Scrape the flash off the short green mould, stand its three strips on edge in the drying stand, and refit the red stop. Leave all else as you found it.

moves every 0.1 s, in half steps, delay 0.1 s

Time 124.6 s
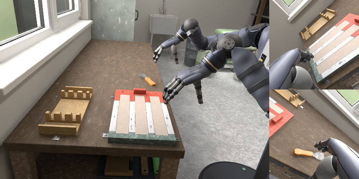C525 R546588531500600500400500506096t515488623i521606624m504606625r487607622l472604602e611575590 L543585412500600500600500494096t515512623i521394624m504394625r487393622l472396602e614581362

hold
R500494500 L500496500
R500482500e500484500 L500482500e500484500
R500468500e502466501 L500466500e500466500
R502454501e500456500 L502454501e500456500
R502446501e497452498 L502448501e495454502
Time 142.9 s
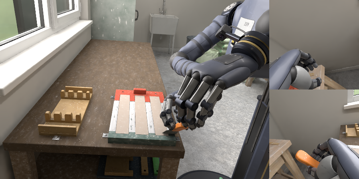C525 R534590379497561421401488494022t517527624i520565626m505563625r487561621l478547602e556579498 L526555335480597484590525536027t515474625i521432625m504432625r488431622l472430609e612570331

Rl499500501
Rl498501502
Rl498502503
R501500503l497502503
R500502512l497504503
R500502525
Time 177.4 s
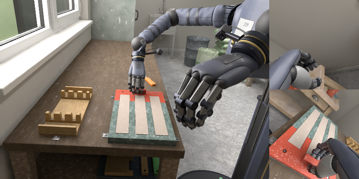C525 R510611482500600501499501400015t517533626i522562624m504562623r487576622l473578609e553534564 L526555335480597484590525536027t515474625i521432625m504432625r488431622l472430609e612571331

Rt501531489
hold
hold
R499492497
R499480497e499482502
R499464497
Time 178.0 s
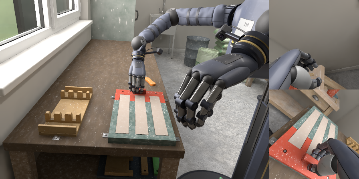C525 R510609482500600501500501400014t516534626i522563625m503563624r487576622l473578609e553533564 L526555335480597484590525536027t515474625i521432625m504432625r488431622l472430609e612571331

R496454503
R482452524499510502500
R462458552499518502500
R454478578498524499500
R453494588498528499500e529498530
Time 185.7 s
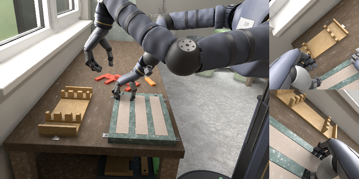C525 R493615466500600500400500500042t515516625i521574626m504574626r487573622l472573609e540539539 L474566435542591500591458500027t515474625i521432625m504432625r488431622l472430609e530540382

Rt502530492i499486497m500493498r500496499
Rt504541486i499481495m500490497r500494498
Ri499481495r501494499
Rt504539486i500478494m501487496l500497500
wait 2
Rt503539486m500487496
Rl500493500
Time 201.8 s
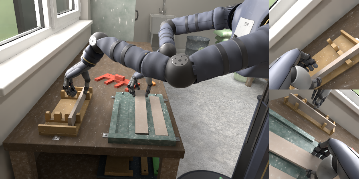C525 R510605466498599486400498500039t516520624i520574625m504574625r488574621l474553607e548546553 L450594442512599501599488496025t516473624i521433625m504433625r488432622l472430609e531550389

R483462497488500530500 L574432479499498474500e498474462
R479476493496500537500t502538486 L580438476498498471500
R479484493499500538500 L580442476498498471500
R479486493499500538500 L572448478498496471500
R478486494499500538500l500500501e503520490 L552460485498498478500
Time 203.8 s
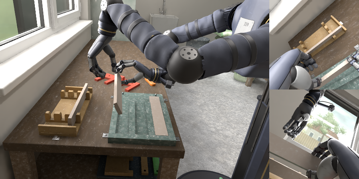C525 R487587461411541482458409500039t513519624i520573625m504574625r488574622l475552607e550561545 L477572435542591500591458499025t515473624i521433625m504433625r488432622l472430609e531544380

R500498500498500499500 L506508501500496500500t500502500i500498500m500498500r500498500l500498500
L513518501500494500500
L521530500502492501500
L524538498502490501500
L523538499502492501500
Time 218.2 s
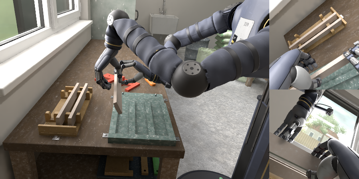C525 R487587461411542481458409501039t514519624i521572626m504573625r487574622l474553607e555566546 L483584435543590503590457505029t515475624i521432625m504432625r488431622l472429609e535553377

hold
hold
Lt501492500i500507500m500508500
Lt503477496i500515495m500515493
Lt503475495i500515495m500515493
Lt503475492i500515494m501514492
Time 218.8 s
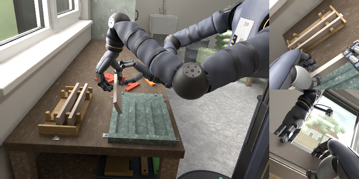C525 R487587461411542481458409501039t514519624i521572626m504573625r487574622l474553607e555566546 L484584435543590503590456505009t517465624i521441623m504441622r488431622l472429609e535554376

Lt504471488i499514493m501513492
Lt504468485
Li499514493
hold
Li499515494
hold
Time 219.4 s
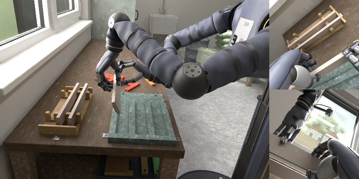C525 R486587461411541481458409501039t514519624i521572626m504573625r487574622l474553607e555566546 L484584435544590503590456505007t517463624i523441623m504441621r488431622l472429609e535554376

hold
B500500495
B500500481
B500500463
R502498505 L502500505 B500500448
R502498508 L501500507 B500500441
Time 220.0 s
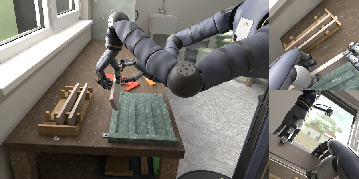C525 R487587471410541488458409504039t514519624i521572626m504573625r487574622l474553607e564566553 L483584446544590500590456498007t517463624i523441623m504441621r488431622l472429609e528554386

B500500443
R503498499 B500500454
B500500471
R501498494
R499498493 L499500493
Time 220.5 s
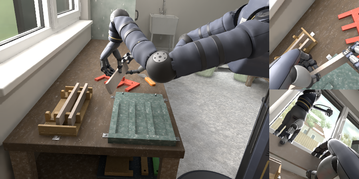C525 R492587496409541503459409511039t514519624i521572626m504573625r487574622l474553607e579566562 L484584471543590492588456484007t517463624i523441623m504441621r488431622l472429609e520554401

hold
hold
hold
Rt504536488i499480494m500490497r500494499 L502500501500500500500
Rt502517497i500491498m500495499r500497500
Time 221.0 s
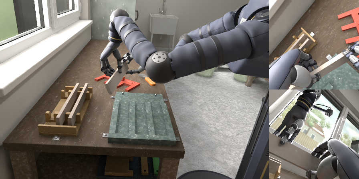C525 R492587495409541503459409511039t513519624i521572626m504573625r487574622l474553607e578566561 L483585470543590493588456484007t517463624i523441623m504441621r488431622l472429609e520554400

R501500498500500500500t500499500i500501500m500501500r500501500
Rt500499500i500502500m500502500r500502500l500502500
Rt500498500i500503500m500503500r500503500l500504500 L500498500
Rt500498500i500504500m500504500r500504500l500505500
Rt501492499i500508499m500509500r500509500l499515502
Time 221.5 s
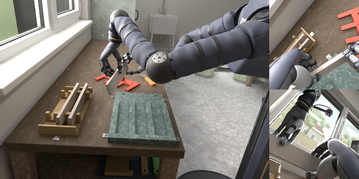C525 R492587494409541503459409511045t513515624i520575626m504576625r487576622l474555607e578567561 L483585470543590493588456484007t517463624i523441623m504441621r488431622l472429609e520554400

R502498501t502489499i500512499m500513500r500512500l498527504 L498498499
R510494506t502492500m500508500r500508499l497524503 L491498495501500503500
R523490513t501497500l500518499 L478498490500498504500
R537484523500500496500i500501500l501508498 L459500479500496509500
R542482531501498489500t500501500l500508498 L440500471502496513500
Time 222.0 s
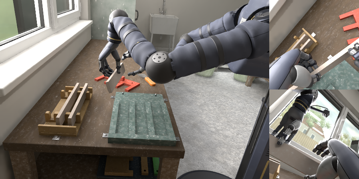C525 R495586496409542503459410511066t515506624i521587625m504587625r487587621l473583611e581566565 L480585468541591493590458485007t518463624i523441623m504442621r488431622l472429609e520553399

R520488525501496478500r501500500l499504499e517466539 L425502462503494515500
R495500518502496467500e499460527 L418502458502494517500
R481508513503496463500t500501500e492460518 L413502456501494519500
R478510511503496463500e489460515 L411502455501494519500
R479508513503496463500 L412502457501494519500
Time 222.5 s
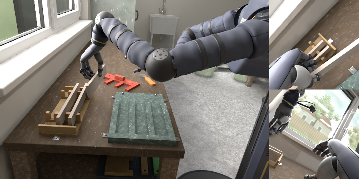C525 R498586502423564501437423508065t515507624i521587625m504587625r488587621l472589609e582556572 L458586458528596496595472489007t518463624i523441623m504442620r488431622l472429609e519550396

R481508514503496463500 L413502458503494520500
R481508514503496463500 L415502459503494520500
R480510512503496463500 L416504457501492519500
R480510512503496463500e478450499 L427512463502494517500
R479510513501496462500e478446499 L442522472501496514500
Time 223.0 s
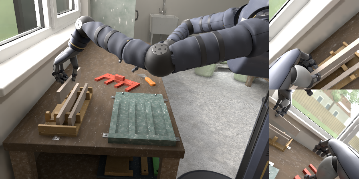C525 R493589505449586500414449503065t515507624i521587625m504587625r488587621l472589609e578544574 L434588446512599499599488495007t518463624i523441623m504442620r488431622l472429609e518547399

R480512516502492464500e478448494 L468526484
R481512517503486465500 L490522497
R483510522505480471500 L499512502
R485508526506474478500 L501504503
R490508526504468484500
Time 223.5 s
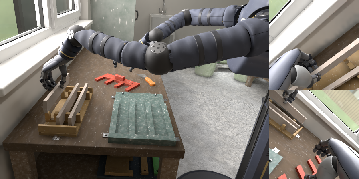C525 R488593510478598499403478490065t515507624i521587625m504587625r488587621l472589609e574531573 L428594443508600499600492496007t518463624i523441623m504442620r488431622l472429609e518547401

R493508528504466489500
R493508528503464490500
R493508528504464493500
R494506527504464493500
R494506527504464493500
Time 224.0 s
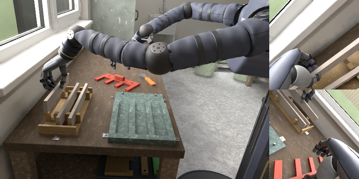C525 R486596518488599498410488459065t515507624i521587625m504587625r488587621l472589609e574523574 L428594444507600499600493496007t518463624i523441623m504442620r488431622l472429609e518547401

R492506527504464493500
R494508527504462493500
R494508527504462493500
R494508527504462493500
R494508522503464495500
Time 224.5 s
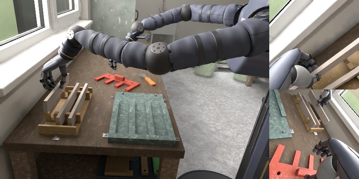C525 R484597526496600499428496431065t515507624i521587625m504587625r488587621l472589609e573531572 L428594444507600499600493496007t518463624i523441623m504442620r488431622l472429609e518547401

R496506519503468495500
R497504514502478497500
R500502509501486498500
R500500504
hold
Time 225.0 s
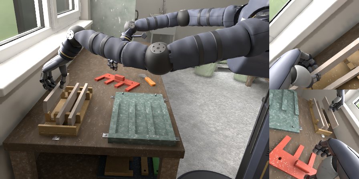C525 R484599530499600500445499417065t515507624i521587625m504587625r488587621l472589609e570535569 L428594444507600499600493496007t518463624i523441623m504442620r488431622l472429609e518547401

hold
R502500501
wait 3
R501498503 L501496498
hold
hold
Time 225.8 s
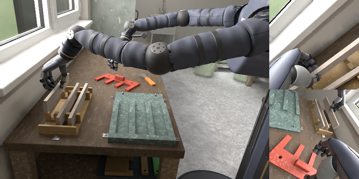C525 R484599530499600500445499417065t515507624i521587625m504587625r488587621l472589609e570535569 L428593444507600499600493496007t518463624i523441623m504442620r488431622l472429609e518547401

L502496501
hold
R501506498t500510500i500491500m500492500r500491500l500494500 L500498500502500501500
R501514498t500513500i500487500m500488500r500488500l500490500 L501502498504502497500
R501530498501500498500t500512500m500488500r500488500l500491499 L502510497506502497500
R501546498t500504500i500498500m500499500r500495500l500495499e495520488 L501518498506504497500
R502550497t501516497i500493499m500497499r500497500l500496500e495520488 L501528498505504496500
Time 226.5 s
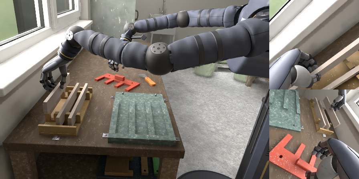C525 R484604530500600500445500417041t515519624i520575625m504575625r488575621l473578609e569538567 L428595443509600503599491494007t518463624i523441623m504442620r488431622l472429609e518548401

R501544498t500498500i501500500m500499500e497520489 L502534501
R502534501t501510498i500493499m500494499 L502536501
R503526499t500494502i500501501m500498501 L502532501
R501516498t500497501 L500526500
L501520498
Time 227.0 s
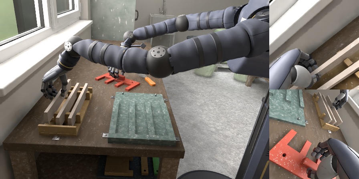C525 R484613530500600500445500417035t515522624i521571625m504572625r488573621l473575609e568542565 L428604444511599504599490493007t518463624i523441623m504442620r488431622l472429609e519551403

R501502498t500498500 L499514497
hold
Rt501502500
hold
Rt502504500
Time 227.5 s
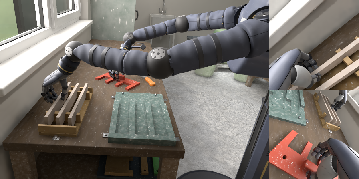C525 R484614530500600500445500417041t514517625i521572626m504573626r488573621l473575609e569543565 L428607443511599504599490493007t518463624i523441623m504442620r488431622l472429609e519552404

R501494498t502502500i500503500m500502500r500502500l500502500
R501486498
R500470500t502503500l500502500
R499454502
R500462509
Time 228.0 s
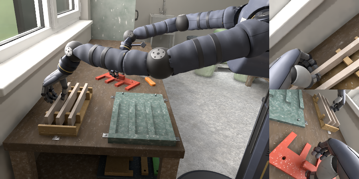C525 R484610530500600500445500417042t516518625i521575626m504575626r488575621l473577609e569541566 L428607443511599504599490493007t518463624i523441623m504442620r488431622l472429609e519552404

R502492522500502500500t500501500
R502518524t499499500
R501532514
R501532503
R501524498
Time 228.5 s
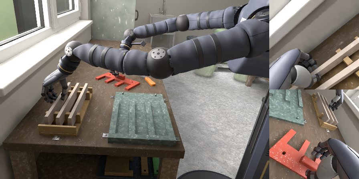C525 R484612533500600500444500417041t515519625i521575626m504575626r488575621l473577609e570542566 L428607443511599504599490493007t518463624i523441623m504442620r488431622l472429609e519552404

R501516498e497502496
hold
hold
hold
Rt501509500i500493500m500493500
Rt502521499i502493501m500490500
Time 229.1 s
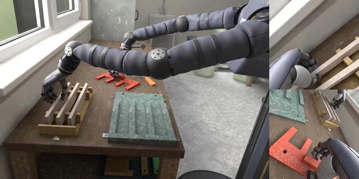C525 R484614533500600500444500417042t515519625i521575626m504575626r488575621l473577609e569543566 L428607443511599504599490493007t518463624i523441623m504442620r488431622l472429609e519552403

Rt502523498i501485498m500486496
Rt503522496i500484496m500485494
Rt503527492i499484495m501486493
Rt503530489i499485495m501486493
Rt502530489i499485494m501486493
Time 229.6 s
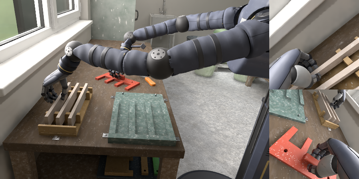C525 R484614533500600500444500417014t517534626i522563625m504563624r488575621l473577609e569543566 L428607443511599504599490493007t518463624i523441623m504442620r488431622l472429609e519552403

Rt501531488
Rt500531488
hold
Rt501531488
hold
R501498498 Lt502476489i499511495m500509495
R501488498 Lt500491498i500504499m500503499
R501472498 Lt500501500i500499500m500499500r500499500l500499500
R504446493499498502500 Lt500502500i500498500m500498500r500497500l500497500
R511432481499494502500 Lt500503499i500497500m500497500r500496500l500496500
